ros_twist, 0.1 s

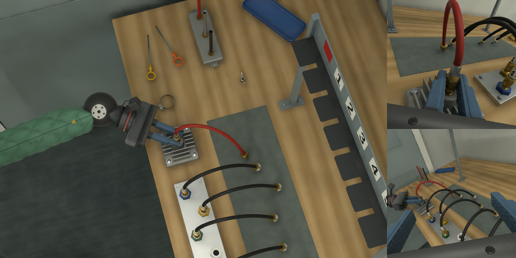R 580 4 1074, 43 87 -22, 89 -45 -3, 110. L 554 425 865, 88 -41 -25, -42 -91 0, 17. Camera 580 -157 2430, 1 36 -93, 99 -12 -3

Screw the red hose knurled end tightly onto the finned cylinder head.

right_twist: {linear: {x: 0.003, y: 0.000, z: -0.002}, angular: {x: 0.00, y: 0.00, z: 0.00}}
right_gripper: {position: 0.110}
left_twist: {linear: {x: 0.002, y: -0.007, z: 0.000}, angular: {x: -0.02, y: 0.00, z: -0.92}}
left_gripper: {position: 0.000}
